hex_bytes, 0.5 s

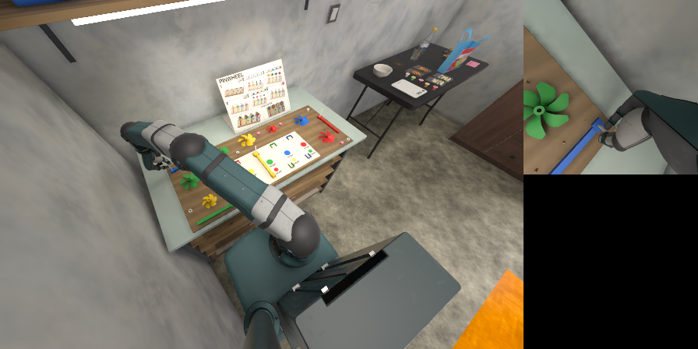R -459 682 503, 38 82 43, -70 56 -44, 1, tips 15 34 125, 16 58 126, 7 44 74. Base. Camera 752, 0 84 55, 100 0 0

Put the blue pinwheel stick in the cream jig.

7F27C37B5800800800FFF80C80A7FB8008008008018007D9800800800
